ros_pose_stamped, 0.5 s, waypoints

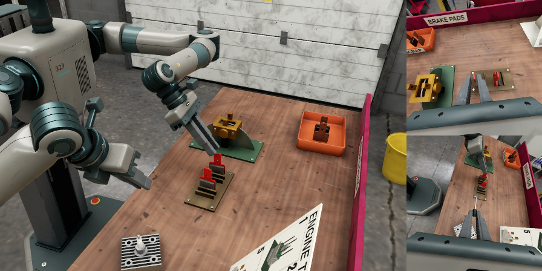R 560 -376 183, 22 53 -82, 97 -8 21, 11. L 637 -92 95, 62 -1 -79, -3 -100 0, 18. Base. Camera 862 -876 695, -25 79 -56, 95 31 0
right_pose: {position: {x: 0.5596, y: -0.3756, z: 0.1832}, orientation: {x: -0.682, y: -0.666, z: -0.277, w: 0.119}}
right_gripper: {position: 0.0113}
left_pose: {position: {x: 0.6367, y: -0.0922, z: 0.0954}, orientation: {x: 0.945, y: -0.012, z: 0.326, w: 0.003}}
left_gripper: {position: 0.0183}
base: {forward: 0.0000, left: 0.0000, turn_left: 0.000}

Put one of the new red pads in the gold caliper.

right_pose: {position: {x: 0.5598, y: -0.3754, z: 0.1832}, orientation: {x: -0.682, y: -0.666, z: -0.277, w: 0.119}}
right_gripper: {position: 0.0000}
left_pose: {position: {x: 0.6470, y: -0.0925, z: 0.0829}, orientation: {x: 0.945, y: -0.013, z: 0.326, w: 0.003}}
base: {forward: 0.0000, left: -0.0001, turn_left: 0.000}
